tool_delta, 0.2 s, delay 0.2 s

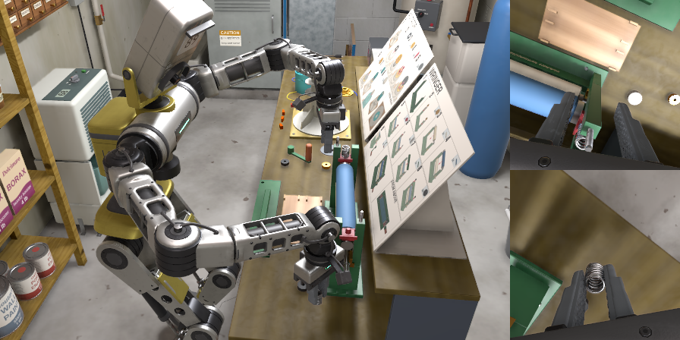R 114 858 741, 0 100 0, -75 0 -66, 21. L 176 712 1152, 0 100 -4, -3 4 100, 46. Base. Camera 949, -2 57 82, 100 3 0

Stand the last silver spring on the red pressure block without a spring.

R499460381499500471498 L599497576511507426500
